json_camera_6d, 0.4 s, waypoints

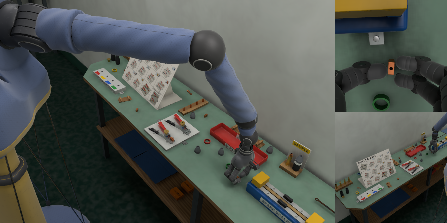R 331 310 1461, -2 78 62, -85 32 -43, 11, tips 0 -17 158, 15 16 160, -15 16 160. Base. Camera 1163, 2 -78 -63
{"arm": {"position": [0.331, 0.310, 1.461], "rotation": [0.531, 0.533, -0.659, -0.847, 0.318, -0.426], "gripper": 0.011, "thumb": [0.000, -0.017, 0.158], "index": [0.015, 0.016, 0.160], "middle": [-0.015, 0.016, 0.160]}, "base": [0.000, 0.000, 0.000]}

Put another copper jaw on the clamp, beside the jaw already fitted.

{"arm": {"position": [0.331, 0.310, 1.461], "rotation": [0.531, 0.533, -0.659, -0.847, 0.318, -0.426], "gripper": 0.001, "thumb": [0.000, -0.012, 0.158], "index": [0.015, 0.011, 0.160], "middle": [-0.015, 0.011, 0.160]}, "base": [0.000, 0.000, 0.000]}
